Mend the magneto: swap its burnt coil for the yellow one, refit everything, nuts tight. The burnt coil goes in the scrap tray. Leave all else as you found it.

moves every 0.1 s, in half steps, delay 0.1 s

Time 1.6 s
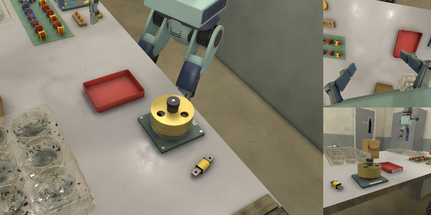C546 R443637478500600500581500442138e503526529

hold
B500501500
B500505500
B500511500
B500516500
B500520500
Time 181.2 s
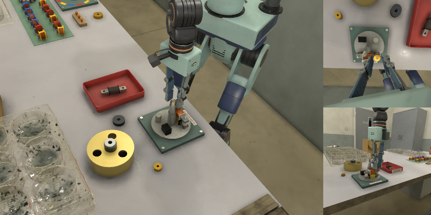C546 R523667420500600500418500558029e509549493

R502500501501408498484
R499500502500458500500
hold
R500500500500500500500
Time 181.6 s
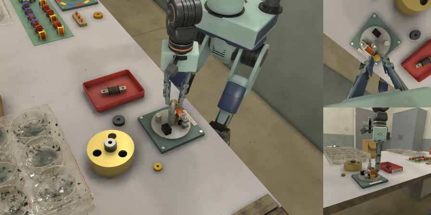C546 R523667420500600500400500499022e503554495

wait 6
R500502500
hold
hold
R500502500500548500500
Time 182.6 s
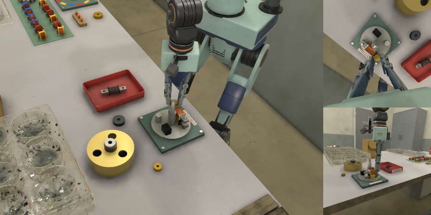C546 R523667420500600500400500499021e503554495

R500502500500596500500
R500502500499614502500e534472488
R498502499499616502500
R498502499499616502500
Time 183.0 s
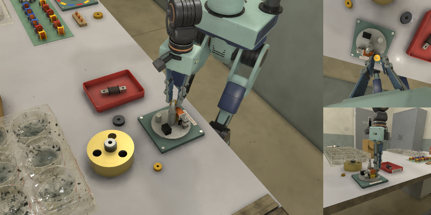C546 R523667420500600500415500553021e508550493

R498502499499614502500
R498502499499616502500
R498502501499618502500
R498502501499614502500
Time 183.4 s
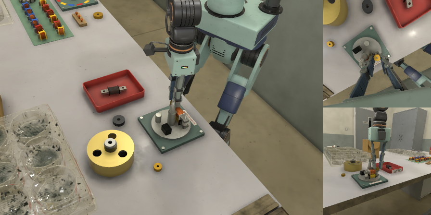C546 R523667420500600500499500600021e519543489

R498502501500614500500
R498502501500616500500
R498502501501616502500
R498502501501618502500
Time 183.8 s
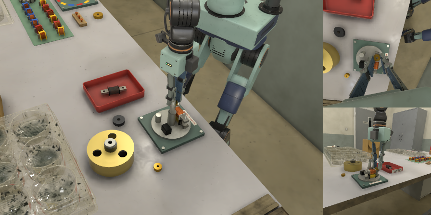C546 R523667420501600499575500566021e527539486

R499502504500616500500
R499502504500616500500
R499502504502616501500e528494487
R499502502502618501500
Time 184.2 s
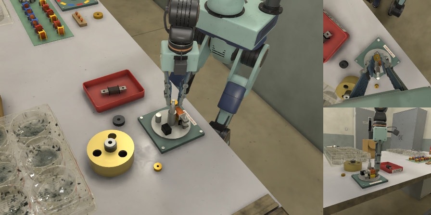C546 R522667420500600499599499484021e534537483

R499502502502616501500
R501502502502614501500
R501502502502614501500
R501502502502616501500
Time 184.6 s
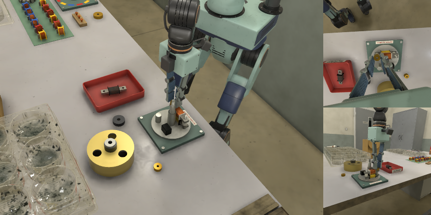C546 R522667420500600500552499414021e541536480

R501502502502616501500
R501502502502614501500
R502502501502616501500
R502502501502614501500
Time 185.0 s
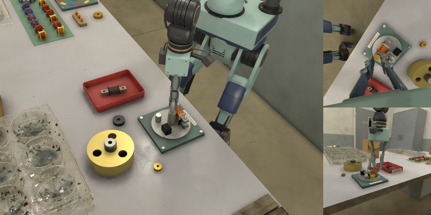C546 R522667420500600500477500403021e546535478

R502502501500614500500
R502502501500616500500e524502488
R500502500502614501500
R501502498502616501500
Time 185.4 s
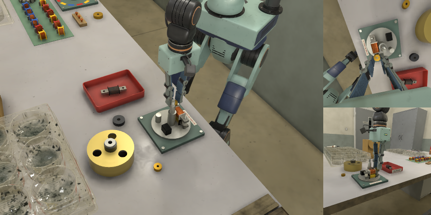C546 R522667420500600500406500465021e554536475

R501502498500608500500
R501502498500566500500
R501502498500524500500
hold
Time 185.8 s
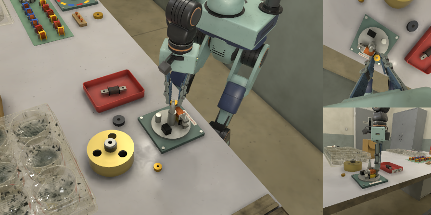C546 R522667420500600500403500525021e558536473

hold
R498502499500498500510
R498502499500498500507
hold
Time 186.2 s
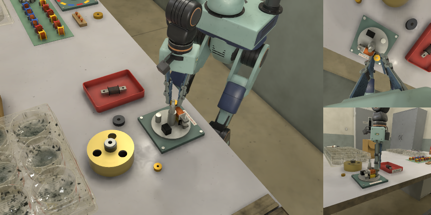C546 R522667420500600500404500527022e558536473

R500500500
R500500500500492500500
R500500500500452500500
R500498500500408500500
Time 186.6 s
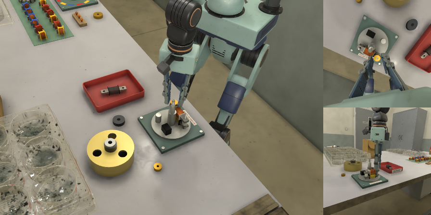C546 R522667420500600500402500520029e557536473

R500498500500388500500
R500498500500384500500
R500500500500384500500e464496517
R500500500498386499500
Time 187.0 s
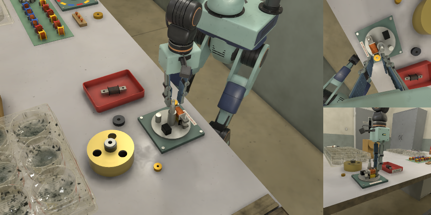C546 R522667420500600500420500440029e550535476

R500498500498386499500
R500498500500384500500
R500500500502384501500
R500502500502382499500
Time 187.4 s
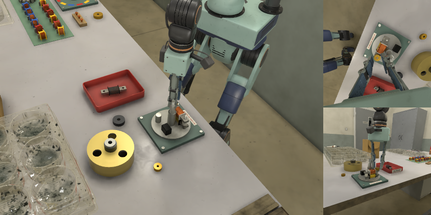C546 R522667420500600499482499402029e546535479

R500500500501384498500
R500500500500384500500
R500500500500384500500
R500500500501384498500
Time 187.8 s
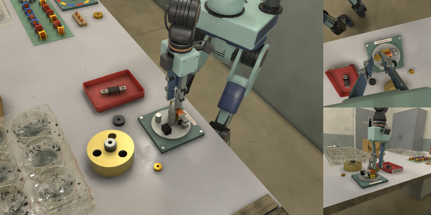C546 R522667420499600500572500431029e538536482

R500500500501384498500e461508514
R500500500500384500500
R500500500500384500500
R500500500500382500500
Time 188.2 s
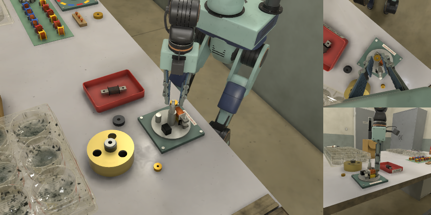C546 R522667420500600500599500512029e530538485

R500502500500386500500
R500500500502386501500
R500500500502384501500e459520516
R500500500501382498500
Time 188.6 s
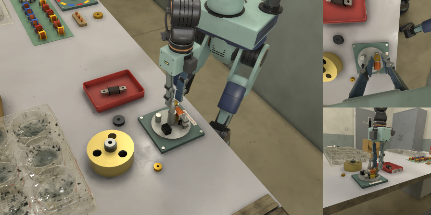C546 R523667420500600500555500584029e523541488

R500500500501386498500
R500500500500384500500
R500502500500384500500
R500502500501386498500
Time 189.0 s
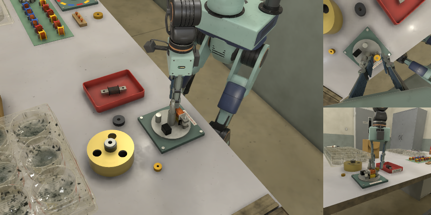C546 R523667420500600500481500598029e516544490

R500502500501384498500
R500502500500384500500
R500500500500384500500e460534512
R500500500500392500484
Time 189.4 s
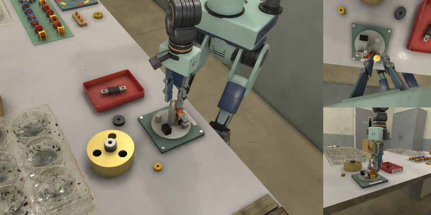C546 R523667420500600500408500538029e505552494

R500500500500434500500
hold
R500500500500498500500
hold
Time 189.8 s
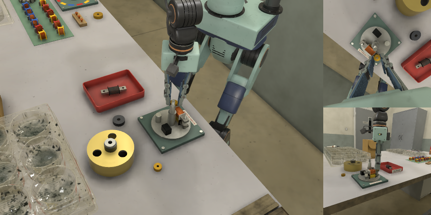C546 R523667420500600500400500499022e503555495

hold
hold
hold
R500500500500548500500
R500500500500596500500
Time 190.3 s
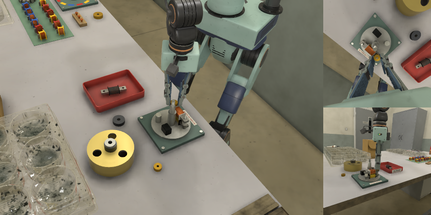C546 R523667420500600500400500504022e503555495

R500500500500614500500e534470488
R500500500500616500500
R500500500499616502500
R500500500499616502500
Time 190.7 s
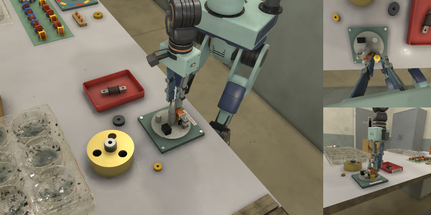C546 R523667420500600500447500585022e512547492

R500500500499614502500
R498500499500616500500
R498500501500616500500
R499500502499618502500e535482486
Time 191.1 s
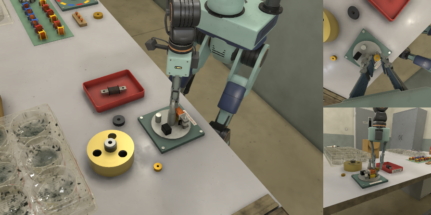C546 R523667420501600500530500595022e521541488

R499500502501616502500
R499500502499616502500
R499500502500614500500
R499500502500616500500
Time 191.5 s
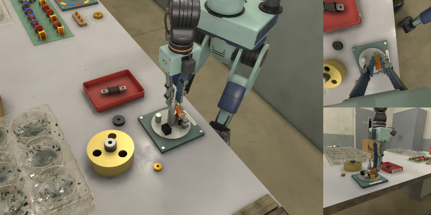C546 R523667420500600499588500547022e527539486

R499500502502614501500
R499500502502616501500
R499500502500614500500
R499500502499616502500
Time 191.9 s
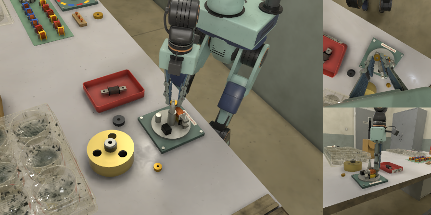C546 R522667420500600499588499453022e536536482

R499500502502616501500
R499500502502618501500
R499500502500618500500
R499500502499614502500
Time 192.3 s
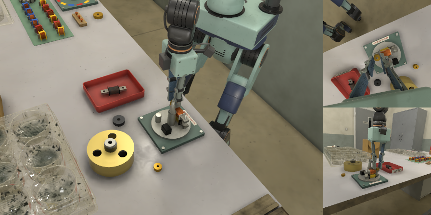C546 R522667420501600500520499402022e543535479

R499500502502614501500e525500490
R500500500502616501500
R500500500500616500500
R500500500502616501500
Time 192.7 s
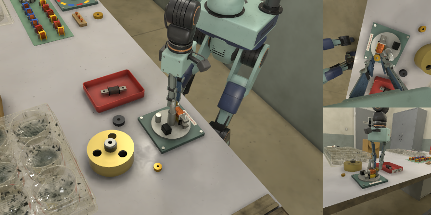C546 R522667420500600500448500415022e547535478

R500500500502616501500
R500500500502618501500
R500500500499616502500
R500500500499610502500
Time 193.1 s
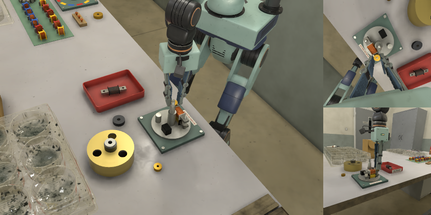C546 R522667420501600500401501486022e554536474

R498500499500568500500
R498500499500526500500
hold
hold
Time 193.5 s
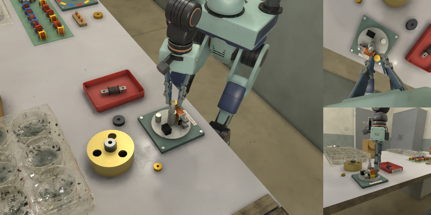C546 R522667420500600500404500527022e558536472

R500500500500500500510
R500500500500500500507
hold
hold
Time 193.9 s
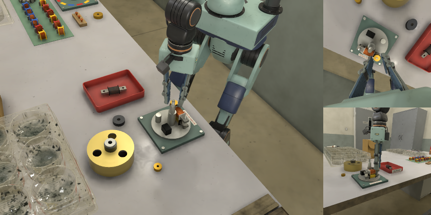C546 R522667420500600500404500527029e558536472

hold
hold
R500478500500480500500
R500452500500458500500
R498430499500432500500
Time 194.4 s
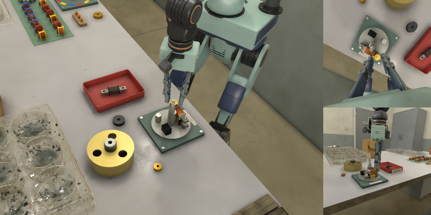C546 R522662420500600500401500512029e558534476

R499422498500406500507
R495434480500394500500
R492458461500394500500
R486484436502392501500
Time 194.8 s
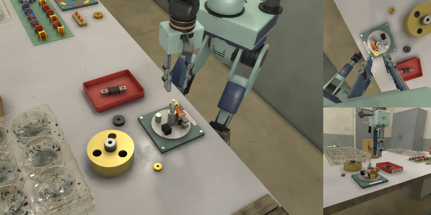C546 R521649417500600499414500450036e556531482

R484502421502392501500e458536454
R483512415500392500500
R481518414498392499500
R484532421498392499500
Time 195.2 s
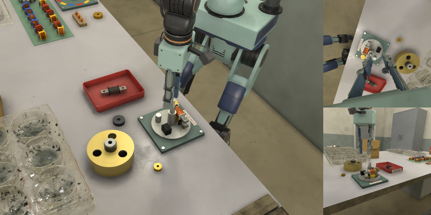C546 R518650400500600500477500403036e548538474

R486550428500392500500
R486560434500392500500
R486560434498392499500
R486558436498394499500
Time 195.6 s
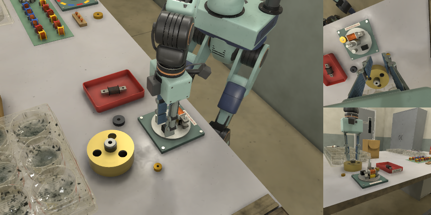C546 R515660385500600501555501417036e539551462

R489556441498402499500
R492546452498420499500
R494532467498444499500
R496514484498472501500
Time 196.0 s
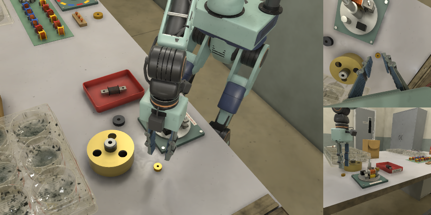C546 R513671373500600501595500468036e532567453

R499504496498492501500
hold
R500500500500500500500
R500500500
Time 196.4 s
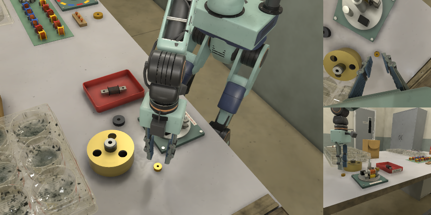C546 R512672372500600500597500476036e531570452

hold
R500502500
R498516499
R498532499
R498538499
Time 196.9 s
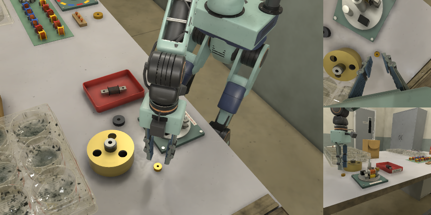C546 R512673372500600500597500476036e531570451

R498534499
R500528500
R500520500
R500510500
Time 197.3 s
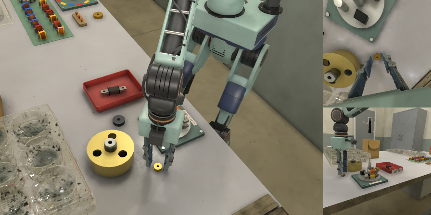C546 R512682372500600500597500476036e530575449

hold
hold
R499500502500500500477
hold
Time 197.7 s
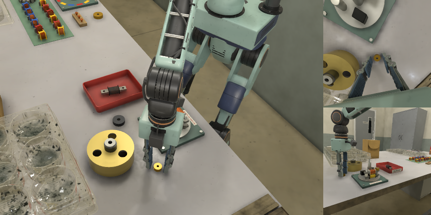C546 R512682372500600500597500476036e530575449

hold
hold
hold
hold
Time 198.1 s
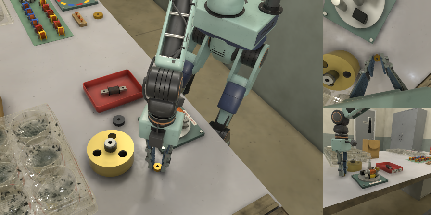C546 R512682372500600500597500476022e530575449

hold
hold
R500478500500480500500
R501458502500454500500
R507444514500424500500
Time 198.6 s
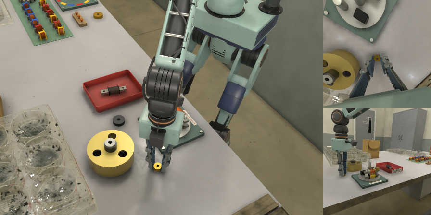C546 R512679372500600500599500486021e530572451

R516446527501400498500
R519446536501388498500e476452543
R524450544502386501500e477452548
R525452546502384501500
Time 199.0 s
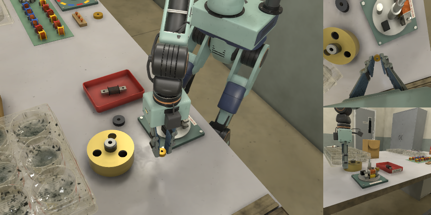C546 R515669377500600499588500548021e527564457

R527452546502384499500
R525454546502388499500
R526458548502386499500
R528460551502386499500
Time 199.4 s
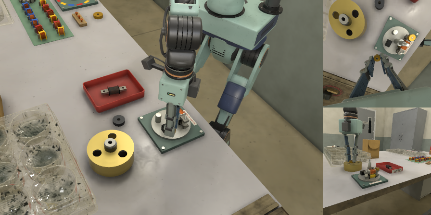C546 R521657388499600499509501600021e523552471

R528460551502386499500
R530462551501386498500e478476552
R529470553502386499500e476484552
R525490546502388499500e473496538
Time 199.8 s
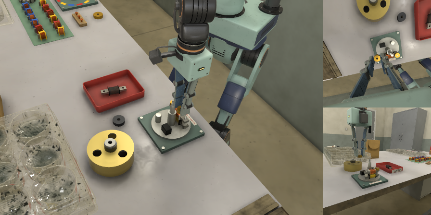C546 R527649400500600499430500571021e519546483

R520510534502394499500
R510524517502416499500
R504526507501440498500
R502516501501470498500
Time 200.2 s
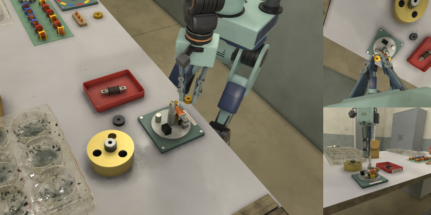C546 R531650406500600500401500514021e514548486

R500506500500490500500
hold
hold
R498520499
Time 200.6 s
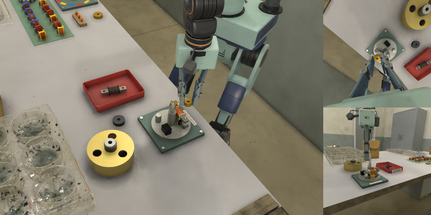C546 R531653406500600500400500499021e512550486

R498540499
R500550500
R502546501
R500534500
